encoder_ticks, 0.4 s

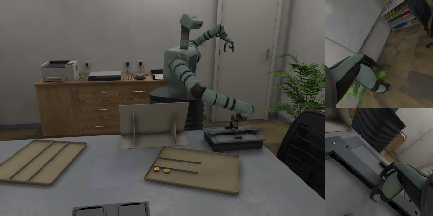R joints 50 52 -58 66 -105 102 44, 442 -289 79, -6 -8 -100, -51 86 -3, 15, tips 14 20 91, 14 57 91, 5 38 53. L joints -59 81 97 121 137 -100 46, 262 463 489, 0 0 -100, -100 0 0, 34, tips 12 -7 105, 12 -72 105, 5 -37 62. Torso joints 298. Base. Camera 632 -1883 742, -36 88 -31, 92 38 0
2621,2634,1384,2795,856,3209,2550,15,14,20,91,14,57,91,5,38,53,1373,2967,3150,3426,3604,908,2568,34,12,-7,105,12,-72,105,5,-37,62,298,0,0,2048

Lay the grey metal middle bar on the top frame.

2617,2623,1381,2779,855,3200,2543,0,15,30,87,16,47,87,5,38,53,1374,2966,3150,3426,3604,908,2568,34,12,-7,105,12,-72,105,5,-37,62,298,0,0,2048
